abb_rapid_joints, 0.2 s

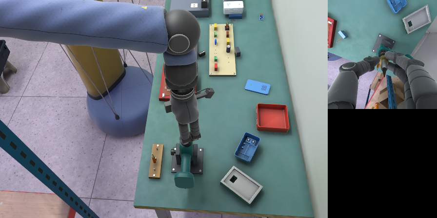R joints 101 48 -108 84 -81 8 165, 850 -433 978, -1 0 -100, 78 -63 -1, 13, tips 0 -17 176, 15 16 178, -15 20 178. Torso joints 738. Base. Camera 1122 -799 1712, -41 43 -80, 81 57 -10
MoveAbsJ [100.5,47.5,-108.1,83.9,-80.7,8.1,165.0], vmax, fine, tool0;
g_MoveTo 12.7;
Set_thumb [0.0,-17.4,176.5];
Set_index [15.2,15.5,177.8];
Set_middle [-15.2,20.0,178.3];
Set_torso [738.3];
Set_base [0.0,0.0,0.0];

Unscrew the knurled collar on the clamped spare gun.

MoveAbsJ [102.1,47.3,-110.6,84.2,-79.5,9.3,157.4], vmax, fine, tool0;
g_MoveTo 0.3;
Set_thumb [0.0,-5.4,171.5];
Set_index [15.2,5.7,174.0];
Set_middle [-15.2,7.5,174.0];
Set_base [-0.1,0.0,0.0];
